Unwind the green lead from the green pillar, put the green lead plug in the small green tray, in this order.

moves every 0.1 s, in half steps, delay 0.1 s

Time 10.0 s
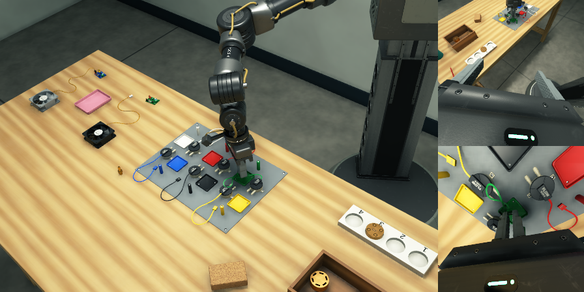C544 R495762490507599490470512595009e496679555 L653692486418558499515523596110e768670495

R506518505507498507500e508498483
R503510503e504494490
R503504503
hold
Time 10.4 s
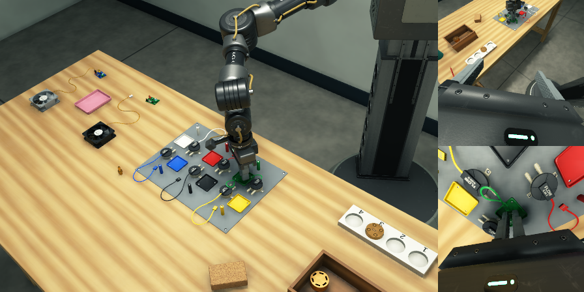C544 R496765490503600494468507595009e498679552 L653693486418558499515523596110e768670495

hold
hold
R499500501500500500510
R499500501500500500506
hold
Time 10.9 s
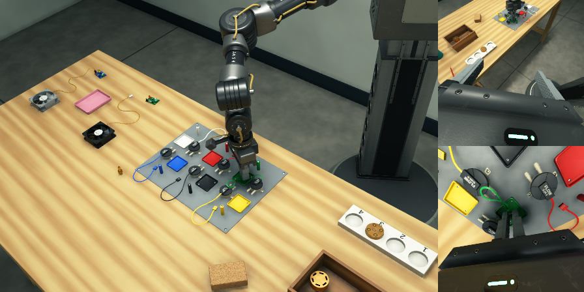C544 R496765491504600494468507595018e498679552 L653692486418558499515523596110e768670495

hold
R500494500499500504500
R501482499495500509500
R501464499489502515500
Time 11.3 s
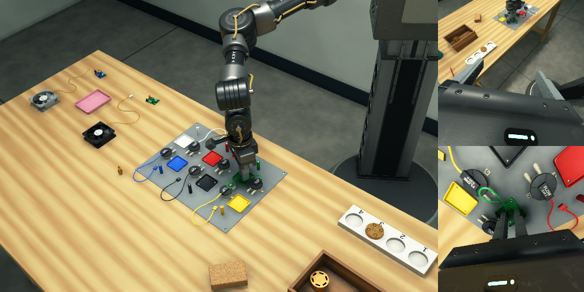C544 R496764491502600493468507595015e497678553 L653692486418558499515523596110e768670495

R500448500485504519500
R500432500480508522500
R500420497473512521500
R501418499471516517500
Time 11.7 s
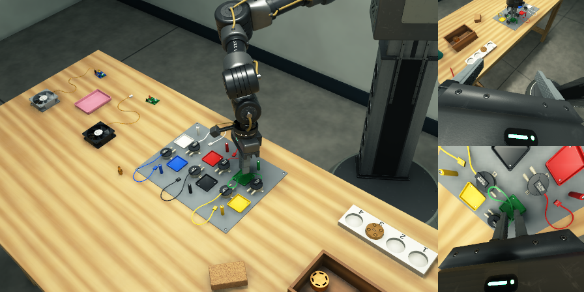C544 R496756490491598485470512595015e494675559 L653692486418558499515523596110e768670495

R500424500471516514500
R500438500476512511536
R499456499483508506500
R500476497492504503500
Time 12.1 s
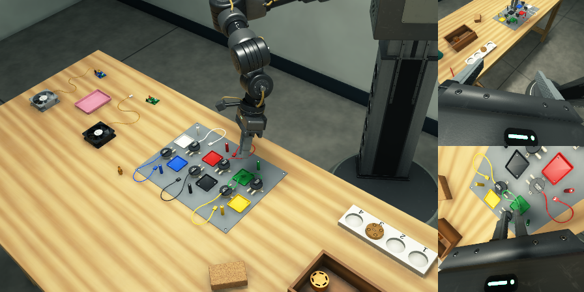C544 R496741490478592468477527594016e491670568 L653692486418558499515523596110e768670495

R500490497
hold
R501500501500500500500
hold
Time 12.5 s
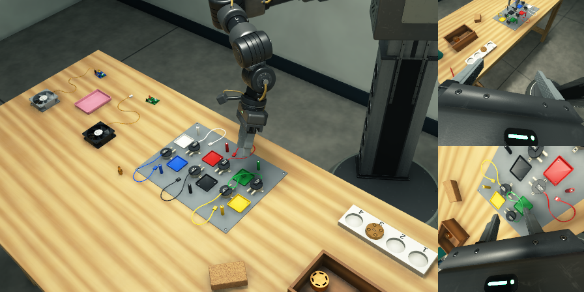C544 R496738490476591465478530593051e490669569 L653693486418558499515523596110e768670495

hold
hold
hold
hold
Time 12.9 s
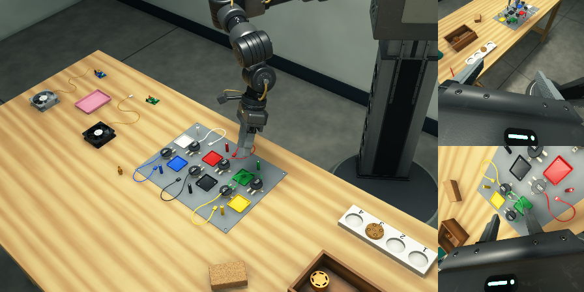C544 R496738490476591465478530593051e490669570 L653692486418558499515523596110e768670495

hold
R500500500
hold
hold
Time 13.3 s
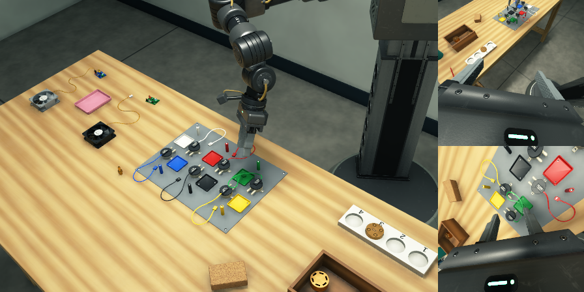C544 R496738490476591465478530593051e490669570 L653692486418558499515523596110e768670495

hold
hold
hold
hold
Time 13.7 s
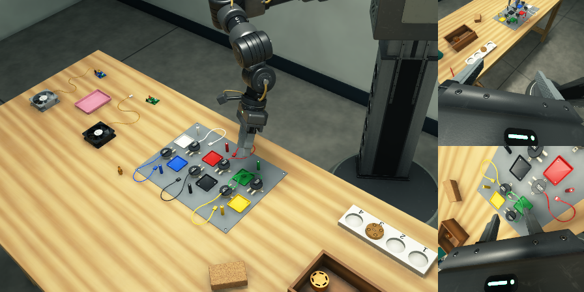C544 R496738490476591465478530593051e490669570 L653692486418558499515523596110e768670495

hold
hold
hold
hold
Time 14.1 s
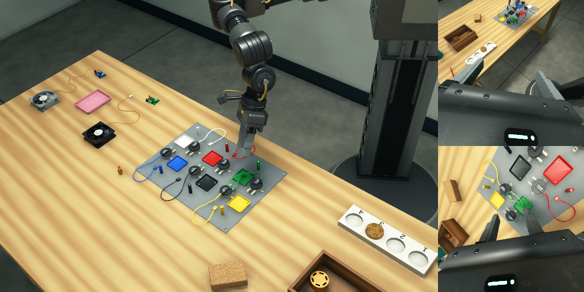C544 R496738490476591465478530593051e490669570 L653692486418558499515523596110e768670495

hold
hold
hold
hold
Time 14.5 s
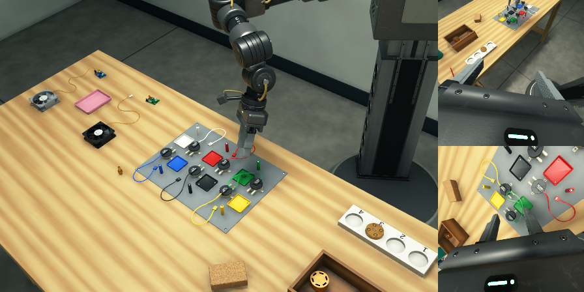C544 R496738490476591465478530593051e490669570 L653692486418558499515523596110e768670495

done
